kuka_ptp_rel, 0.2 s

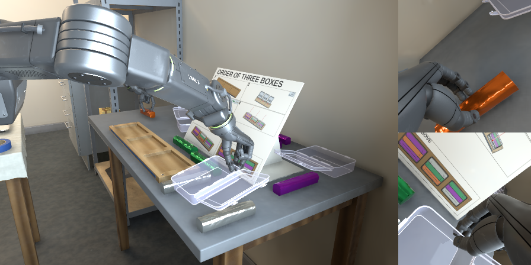R joints 101 51 -123 91 70 -41 41, 598 -291 70, -7 -10 -99, 98 16 -8, 0, tips 12 32 104, 20 42 105, 5 42 105, -8 34 54, -18 33 49. L joints 88 68 -115 67 101 -27 6, 575 519 36, 2 -6 -100, -99 -14 -1, 22, tips 13 -21 104, 20 -56 106, 5 -56 105, -9 -36 47, -18 -35 43. Torso joints 688. Base. Camera 246 -887 391, 37 87 -32, 92 -39 -1

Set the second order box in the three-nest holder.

R: PTP_REL {A1 0.90, A2 -1.74, A3 0.45, A4 6.05, A5 -0.83, A6 -0.31, A7 -0.84}
R: SET_thumb({thumb_x 0.5, thumb_y 4.2, thumb_z -3.1})
R: SET_index({index_x -0.7, index_y -2.2, index_z -1.1})
R: SET_middle({middle_x -0.4, middle_y -2.2, middle_z -1.7})
R: SET_little({little_x 0.5, little_y -0.1, little_z -1.1})
L: PTP_REL {A1 0.04, A2 -0.01, A3 0.00, A4 -0.01, A5 0.00, A6 -0.05, A7 0.00}
L: GRIP(7.4)
